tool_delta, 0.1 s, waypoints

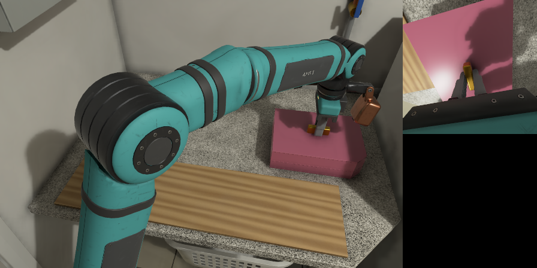R 316 593 659, 0 100 0, 21 0 98, 16. Camera 678, -2 68 74, 100 2 0

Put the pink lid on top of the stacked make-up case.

R500500500501500500510
